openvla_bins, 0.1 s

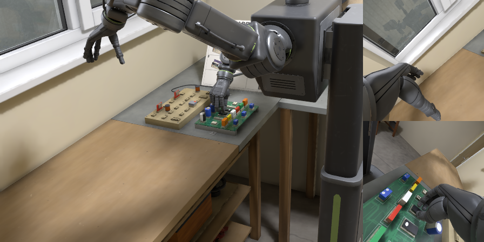R 162 -46 1741, 8 89 44, -52 42 -74, 8, tips 13 29 105, 20 49 106, 5 50 105, -8 34 55, -18 33 50. L -206 -173 1244, 9 89 44, 86 16 -49, 81, tips 13 10 103, 18 -89 104, 3 -90 105, -11 -90 102, -24 -88 86. Base. Camera 796, -9 -89 -44

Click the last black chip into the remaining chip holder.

128 128 128 128 128 128 0 128 129 128 128 127 128 128 127 128 128 128 128 128 128 128 128 128 128 128 128 128 255 128 128 128 128 128 128 128 128 128 128 128 128 128 128 128 128 128 128
